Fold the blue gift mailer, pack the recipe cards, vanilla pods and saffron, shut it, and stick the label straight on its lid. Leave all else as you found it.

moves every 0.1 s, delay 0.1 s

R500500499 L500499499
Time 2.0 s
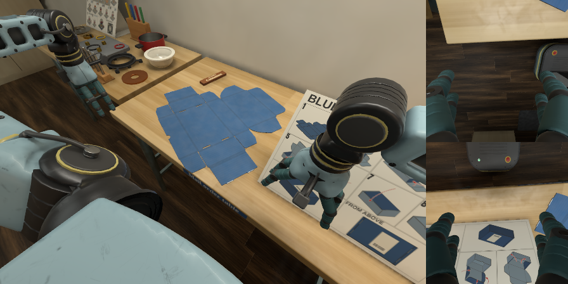C550 R543593290500600500426500567112t519434631i519566631m481566631r481434631e598549238 L402596374500600500574500433112t519566631i519434631m481434631r481566631e398531297 E542550

R500498499 L500497498
R500492498e499492501 L500491498e500493501
R500483498e500484501 L500483498e500484501
R500474498e500475500 L500474499e500475501
R500468498e499470501 L500467499e500471501
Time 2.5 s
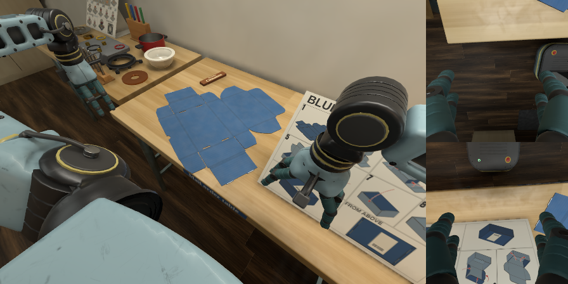C550 R543593290500600500426500567112t519434631i519566631m481566631r481434631e598549238 L402595374500600500574500433112t519566631i519434631m481434631r481566631e398531297 E542550

R500463499e499467501 L500463499e501469501
R500465499e499468501 L500464499e501470501
R500468499e499470501 L500468498e501471501
R500472498e499472501 L500471498e500473501
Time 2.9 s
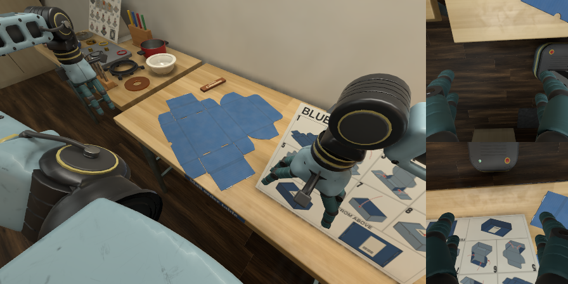C550 R543591290500600500426500567112t519434631i519566631m481566631r481434631e598548238 L402594374500600500574500433112t519566631i519434631m481434631r481566631e398531297 E542550

R500472498e500472501 L500472498e500473501
R500472498e500472501 L500471498e500473501
R500472498e500472501 L501471498e500473501
R500474499e500473501 L501473499e500473501
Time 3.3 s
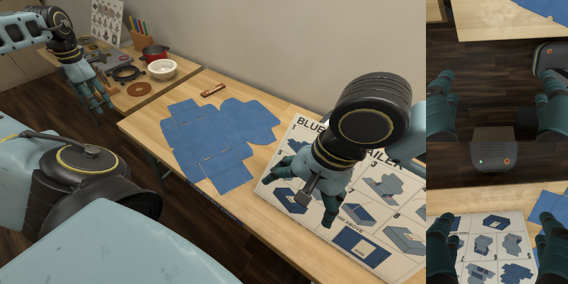C550 R543591290500600500426500567112t519434631i519566631m481566631r481434631e598548238 L402594374500600500574500433112t519566631i519434631m481434631r481566631e398531297 E542550

R500479499e500475500 L500478499e500474502
R500486499
hold
hold
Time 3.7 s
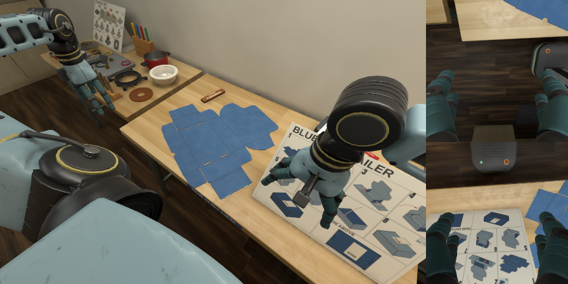C550 R543593290500600500426500567112t519434631i519566631m481566631r481434631e598549238 L402596374500600500574500433112t519566631i519434631m481434631r481566631e398531297 E542550

R501499498
hold
hold
R500499498
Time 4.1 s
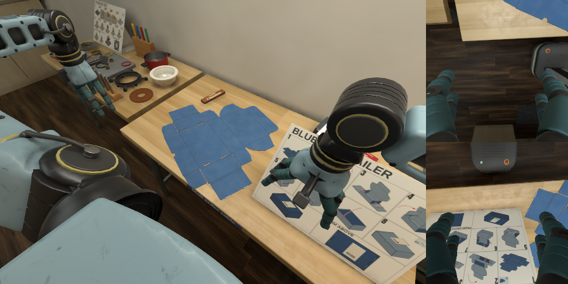C550 R543593290500600500426500567112t519434631i519566631m481566631r481434631e599549238 L402596374500600500574500433112t519566631i519434631m481434631r481566631e398531297 E542550

L502499498
L509500500501498497500
L523503504503495491500
L544505509505490484500e500504504
L566506513506484475500e500506506
